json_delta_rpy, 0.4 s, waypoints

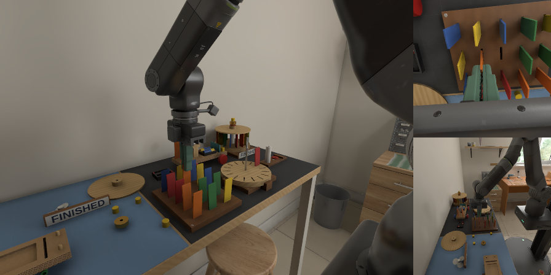R 529 58 889, 0 0 -100, -100 -1 0, 2. Base. Camera 93 339 1117, 75 -60 -28, -63 -78 0

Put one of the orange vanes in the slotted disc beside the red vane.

{"arm": {"position": {"x": 0.9, "y": -37.4, "z": 81.9}, "rotation": {"roll": 0.0, "pitch": -0.1, "yaw": 7.0}, "grip": 0.00}, "base": {"forward": -0.1, "left": -0.1, "turn_left": 0.0}}
